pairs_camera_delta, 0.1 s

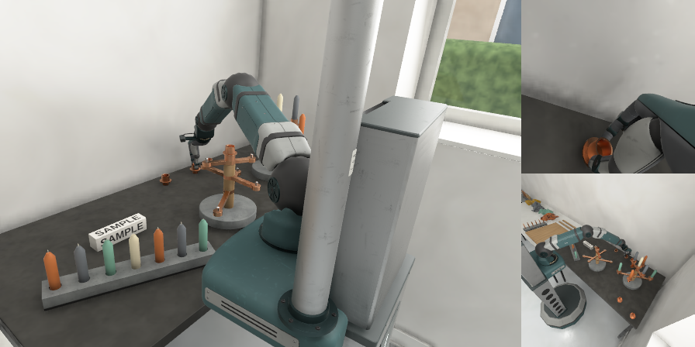R -258 -37 1400, -7 92 40, -40 -39 83, 12, tips 15 27 124, 16 65 125, 7 44 69. Base. Camera 1342, 7 -91 -40

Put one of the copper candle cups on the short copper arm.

position x=+0 y=-1 z=-1 grip=-12 thumb thumb_x=+1 thumb_y=+11 thumb_z=-3 index index_x=+1 index_y=-11 index_z=-3 middle middle_x=+0 middle_y=+0 middle_z=-3 | base forward=+0 left=+0 turn_left=+0.0
